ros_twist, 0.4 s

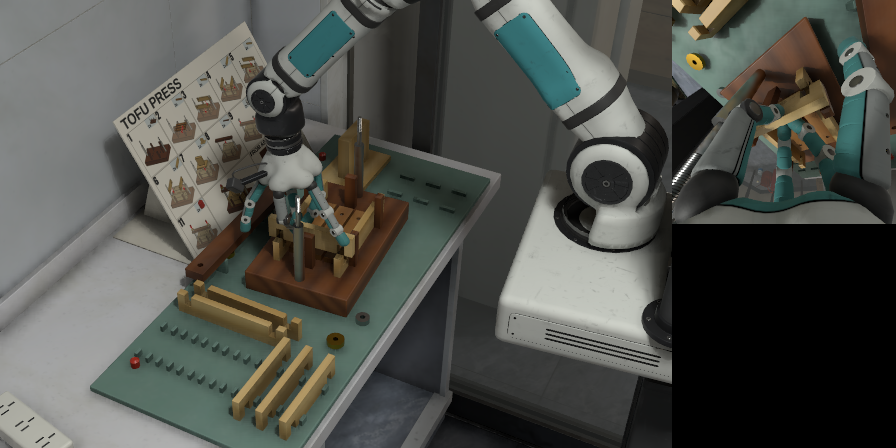R 553 -43 894, -15 1 -99, -5 -100 0, 7, tips 0 -13 146, 89 -29 145, 7 9 146, -6 9 145, -96 -32 143. Base. Camera 10 1234 1960, 28 -74 -61, -94 -35 0

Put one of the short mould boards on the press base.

twist: {linear: {x: -0.001, y: -0.003, z: -0.022}, angular: {x: -0.01, y: -0.03, z: 0.00}}
gripper: {position: 0.005}
thumb: {thumb_x: 0.000, thumb_y: 0.000, thumb_z: 0.000}
index: {index_x: 0.000, index_y: 0.000, index_z: 0.000}
middle: {middle_x: 0.000, middle_y: 0.000, middle_z: 0.000}
ring: {ring_x: 0.000, ring_y: 0.000, ring_z: 0.000}
little: {little_x: 0.000, little_y: 0.000, little_z: 0.000}
cmd_vel: {linear: {x: 0.000, y: 0.000}, angular: {z: 0.000}}
